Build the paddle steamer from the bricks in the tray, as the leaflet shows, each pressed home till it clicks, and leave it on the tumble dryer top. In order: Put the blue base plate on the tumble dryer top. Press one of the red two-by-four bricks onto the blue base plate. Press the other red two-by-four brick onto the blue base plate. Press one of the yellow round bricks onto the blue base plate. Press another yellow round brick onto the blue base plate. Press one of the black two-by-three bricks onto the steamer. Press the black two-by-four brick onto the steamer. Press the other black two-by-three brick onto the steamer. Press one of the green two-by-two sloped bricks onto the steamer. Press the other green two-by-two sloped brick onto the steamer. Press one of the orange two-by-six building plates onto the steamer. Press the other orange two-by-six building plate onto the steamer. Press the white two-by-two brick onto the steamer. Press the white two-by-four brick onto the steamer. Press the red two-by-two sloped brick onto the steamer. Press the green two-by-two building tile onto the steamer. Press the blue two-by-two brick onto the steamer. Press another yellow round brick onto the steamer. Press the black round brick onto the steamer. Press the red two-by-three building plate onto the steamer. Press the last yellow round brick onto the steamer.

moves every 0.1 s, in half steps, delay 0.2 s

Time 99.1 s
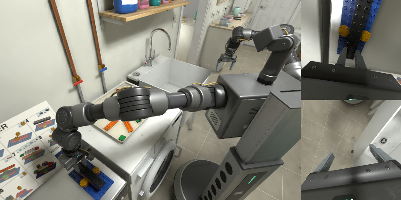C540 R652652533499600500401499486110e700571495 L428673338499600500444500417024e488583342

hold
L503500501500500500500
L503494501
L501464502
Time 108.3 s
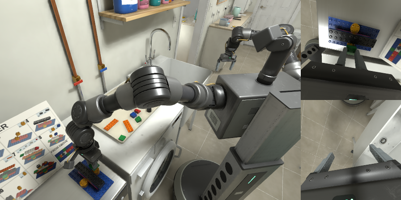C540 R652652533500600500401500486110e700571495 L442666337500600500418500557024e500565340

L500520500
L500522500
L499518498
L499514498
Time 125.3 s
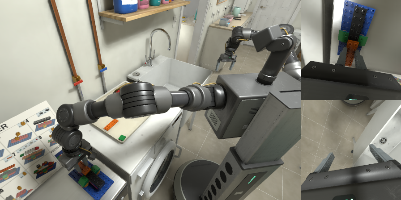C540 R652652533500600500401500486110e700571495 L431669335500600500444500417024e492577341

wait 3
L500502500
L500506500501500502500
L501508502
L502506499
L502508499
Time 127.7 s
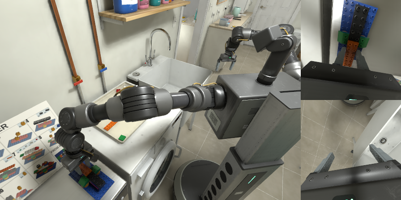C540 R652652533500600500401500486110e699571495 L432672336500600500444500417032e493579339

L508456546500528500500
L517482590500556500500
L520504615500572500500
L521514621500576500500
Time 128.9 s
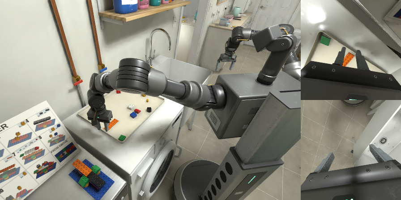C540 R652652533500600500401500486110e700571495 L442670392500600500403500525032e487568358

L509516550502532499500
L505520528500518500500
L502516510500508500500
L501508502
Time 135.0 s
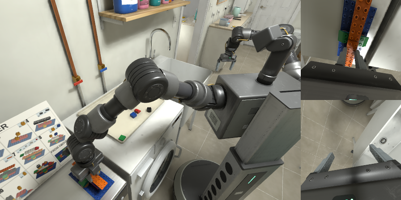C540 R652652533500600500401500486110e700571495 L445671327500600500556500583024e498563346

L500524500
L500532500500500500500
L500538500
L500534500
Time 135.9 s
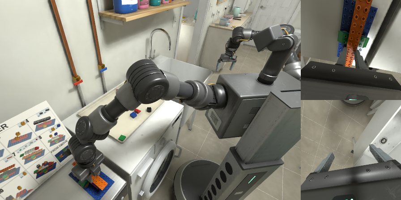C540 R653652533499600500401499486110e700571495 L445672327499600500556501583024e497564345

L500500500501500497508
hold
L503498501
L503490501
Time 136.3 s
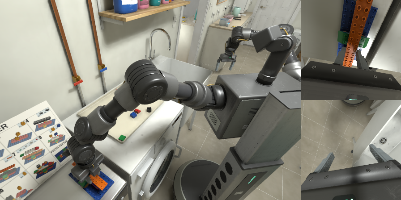C540 R651652533500600500401500486110e699571495 L445672326500600500556500583032e498563345

L501464502
L503438512
L513450555
L524482602500498500500
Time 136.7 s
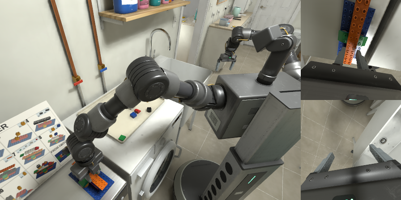C540 R652652533500600500401500486110e700571495 L445667327500600500556500583032e499562346

L528504629500496500500
L527510631500496500500
L528514633
L529512631500498500500
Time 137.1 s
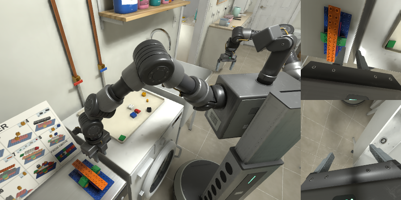C540 R652652533500600500401500486110e700571495 L450663348499600500554500584032e502553353

L530510633502496499500
L530510633502496499500
L528512633502496499500
L527512631
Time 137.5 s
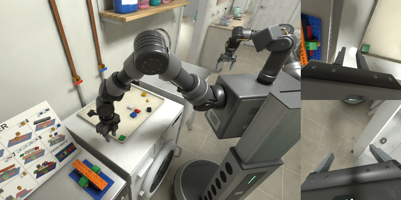C540 R652652533500600500401500486110e700571495 L456666376500600500552500585032e500549362

L528512633500498500500
L530512633500496500500
L530510633
L529510631502496499500
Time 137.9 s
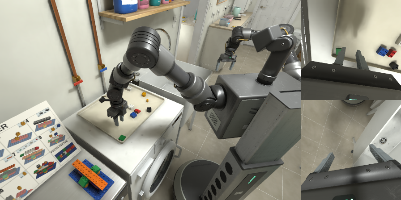C540 R652652533500600500401500486110e700571495 L461668400499600500551501586032e495550374

L528510629e475518583
L524510620502498499500e482516585
L523510605502498499500e487518576
L519510585
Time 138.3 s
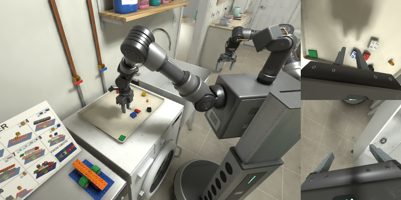C540 R652652533500600500401500486110e700571495 L468671431500600499548501588032e490553391

L513514559
L507520534
L503516514502498499500
hold
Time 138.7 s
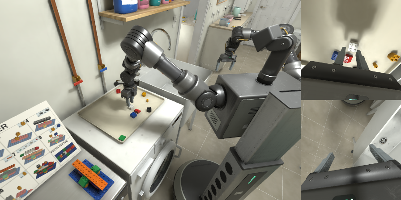C540 R652652533500600500401500486110e700571495 L472673446500600499548500588032e488557405

L500500500500500500500
hold
hold
hold
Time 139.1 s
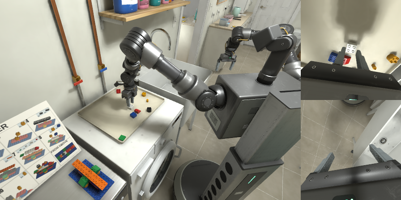C540 R652652533500600500401500486110e700571495 L472675448500600500547500588032e487559407

L500510500
L503518501
L503520501
L501514502
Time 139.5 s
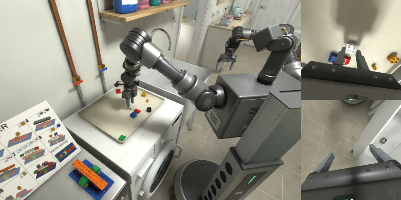C540 R652652533500600500401500486110e700571495 L472676448500600500547500588032e486559407

hold
hold
L499500498500500500467
hold
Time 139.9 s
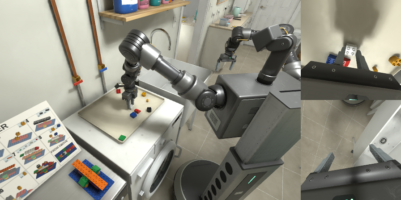C540 R652652533500600500401500486110e700571495 L472679449500600500547500588032e485561408

L500500500
hold
hold
hold
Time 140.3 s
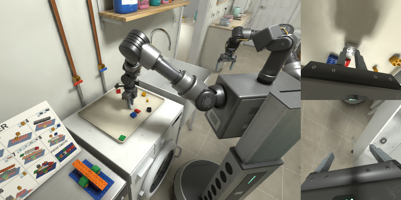C540 R652652533500600500401500486110e700571495 L472679448500600500547500588025e485561408

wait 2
L500464500
L498432490
L491432450501502502500e531450442
L482458402500504500500e523464418
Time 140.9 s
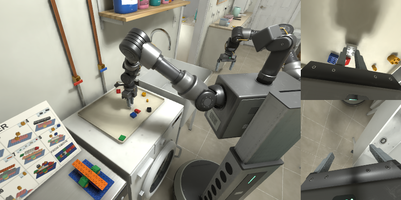C540 R651652533500600500401500486110e700571495 L472674448500600500547500588024e486560407

L473480373e519476402
L468490366500502500500e518482406
L470494366498504501500e523484413
L473492369e525486423
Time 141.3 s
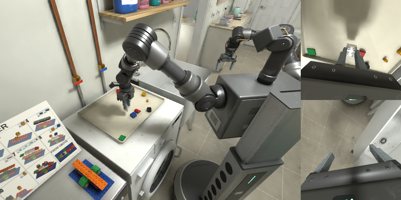C540 R652652533500600500401500486110e700571495 L468666428500600501549499587024e491552391

L473492369498504501500e528488431
L472490365
L472492367500502500500
L470492366500502500500
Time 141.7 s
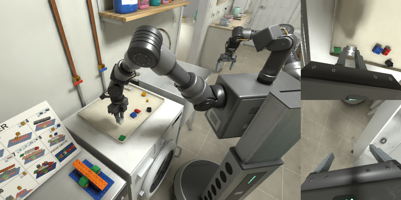C540 R652652533500600500401500486110e700571495 L462665400500600501551500586024e496549373

L470492366498504501500
L472492367
L472492367498504501500
L470492367
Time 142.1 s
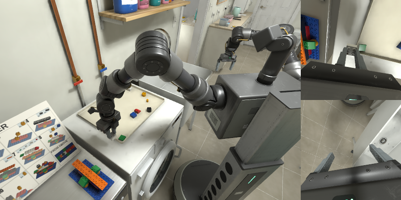C540 R652652533500600500401500486110e700571495 L456663375500600501553499585024e502549360

L472494371500502500500
L474496377500502500500
L477498395498504501500
L480498413
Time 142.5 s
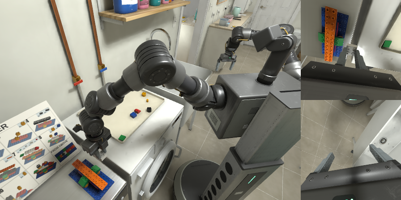C540 R652652533500600500401500486110e700571495 L450662347500600501555499584024e503552352

L488508442
L493516466
L496514484
L498506494
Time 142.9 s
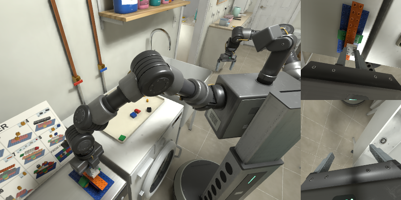C540 R652652533500600500401500486110e700571495 L445663328500600501556500583024e502557347

L500502500
hold
hold
hold
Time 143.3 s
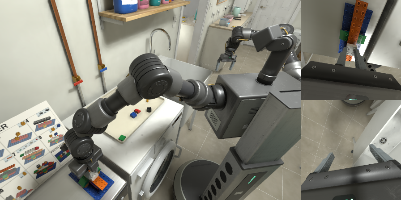C540 R652652533500600500401500486110e700571495 L445664327500600500556500583024e501559346

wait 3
L502502499
L501504497
L499506498499500498500
L500508500
L500508500
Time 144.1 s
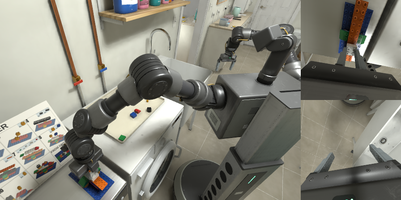C540 R652652533500600500401500486110e700571495 L445665326500600500556500583024e501559346

L502510499
L502512499
L502516499
L500520500
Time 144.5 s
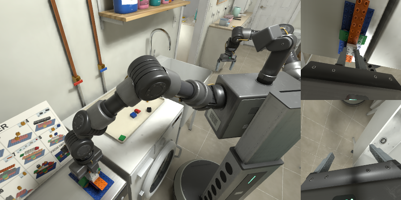C540 R652652533500600500401500486110e700571495 L445666326500600500556500583024e499561346

L500522500
L500520500
hold
hold
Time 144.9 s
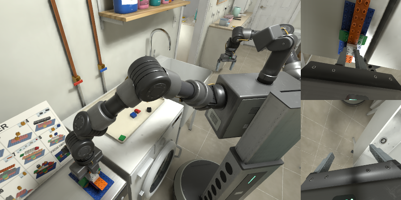C540 R652652533500600500401500486110e700571495 L445667326500600500556500583024e499561345

L500510500
L500502500502500499510
L500500500500500500508
hold
hold
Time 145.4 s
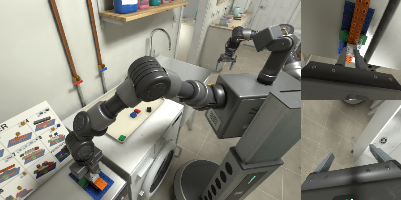C540 R652652533500600500401500486110e700571495 L445667326500600500556500583024e499561345

L501494502
L501464502
L504438509
L515450552
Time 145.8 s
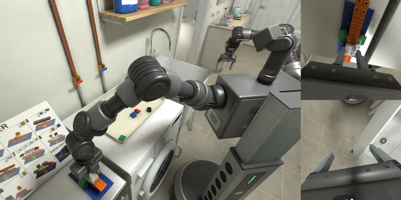C540 R652652533500600500401500486110e700571495 L445667326500600500556500583032e500561346

L525482600
L529504626
L527510631502498499500
L527512631
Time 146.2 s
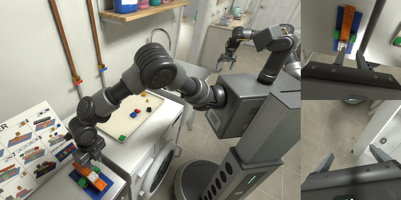C540 R652652533500600500401500486110e700571495 L447658334500600500556500583032e504552351

L527510631
L525510632
L523512633500498500500
L521512632
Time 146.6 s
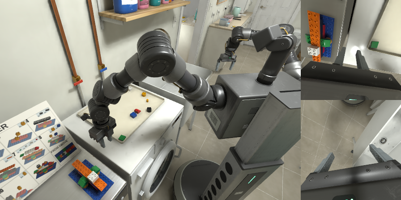C540 R652652533500600500401500486110e700571495 L453660361500600500555500583032e504548359

L518512631
L516510631502498499500
L515512630
L512512633
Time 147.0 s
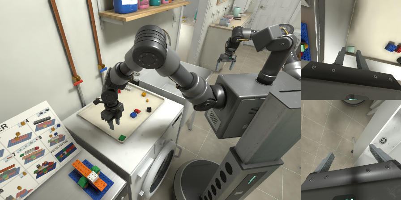C540 R652652533500600500401500486110e700571495 L458663392500600499554501584032e499547370

L511512634
L508510633502498499500
L508510633e478522591
L507510631
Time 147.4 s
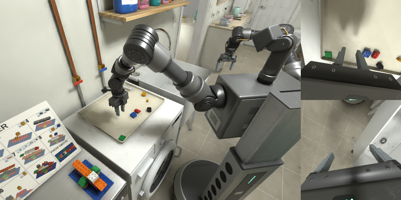C540 R652652533500600500401500486110e700571495 L461665420500600499553501585032e492551385

L505510631500498500500
L502510633
L500510634
L498510634503500501500
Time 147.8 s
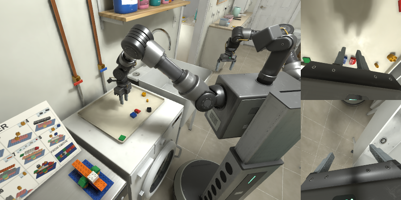C540 R652652533500600500401500486110e700571495 L463667448501600499552500585032e488556405

L498510634503498501500
L496510629e519546600
L495508621e521552595
L492508604
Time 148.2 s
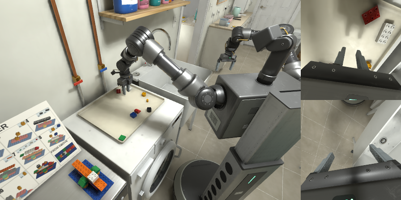C540 R652652533500600500401500486110e700571495 L463670473500600499551500586032e491564429

L494508587
L493514559
L496518534503500501500
L497514514
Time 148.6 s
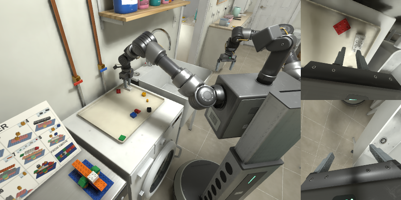C540 R652652533500600500401500486110e700571495 L462672497501600499551500586032e496574447

hold
L498500501
hold
hold
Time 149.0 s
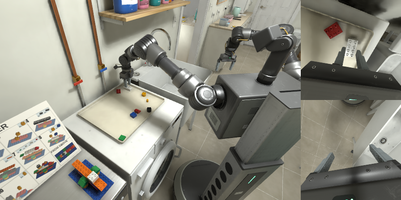C540 R652652533500600500401500486110e700571495 L462675503500600500551500586032e497578451

hold
L500508500500498500500
L500518500
L500518500
L500514500
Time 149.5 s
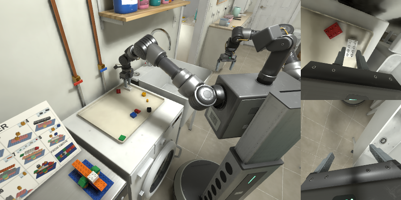C540 R652652533500600500401500486110e700571495 L462676503500600500550500586032e497579451

hold
hold
hold
L500500500500500500467
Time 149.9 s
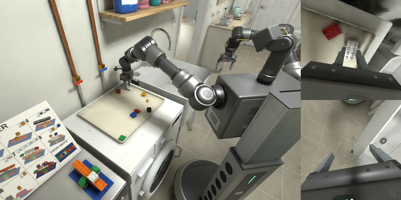C540 R652652533500600500401500486110e700571495 L462679503500600500550500587032e496581452

hold
hold
hold
hold
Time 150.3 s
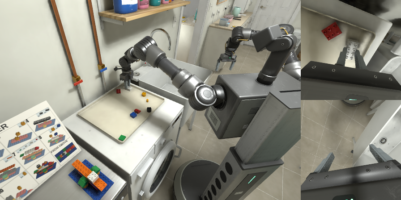C540 R652652533500600500401500486110e700571495 L462679503500600500550500587025e496581452

hold
L502466499
L503434492500496500500
L509432453500476500500
L515454408498454501500
L515476377498440501500
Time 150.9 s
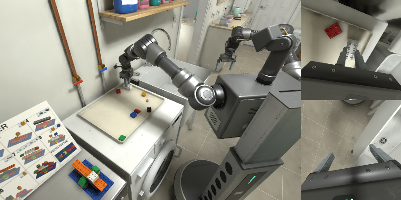C540 R652652533500600500401500486110e700571495 L462672503500600501549499587024e497576450

L514488367499436498500
L511492366499434498500
L509492367497434499500
L508490365497434499500
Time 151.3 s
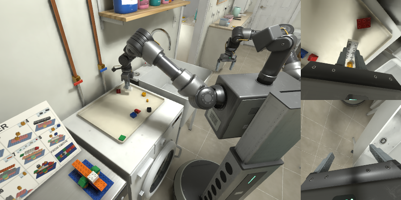C540 R652652533500600500401500486110e700571495 L464666484499600501518499598024e489566427

L504490365497432499500e478504364
L499492364497432499500e491504370
L495492364497432499500e503504374
L493492365497432499500e518496379
